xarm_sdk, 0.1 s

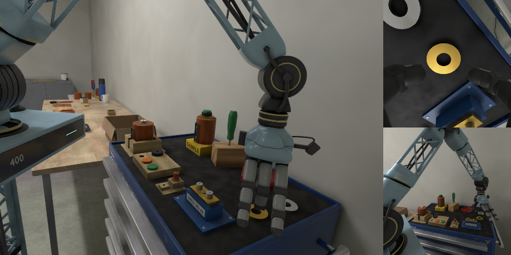R 709 -4 50, -1 -3 -100, -24 -97 4, 53, tips 0 -39 163, 30 125 156, 0 37 165, -30 125 157. Camera 556 -480 339, -3 96 -27, 100 5 7
arm.set_servo_cartesian([708.9, -3.7, 50.5, 177.9, 0.3, -13.8])
arm.set_gripper_position(298)
arm.move_thumb(0.0, -39.3, 162.5)
arm.move_index(30.3, 125.1, 156.4)
arm.move_middle(0.0, 37.4, 165.1)
arm.move_ring(-30.3, 125.1, 156.6)

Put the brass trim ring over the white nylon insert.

arm.set_servo_cartesian([708.9, -3.0, 47.6, 177.9, 0.2, -13.8])
arm.set_gripper_position(300)
arm.move_thumb(0.0, -39.5, 162.5)
arm.move_index(30.3, 124.7, 155.9)
arm.move_middle(0.0, 37.5, 165.2)
arm.move_ring(-30.3, 125.4, 156.7)
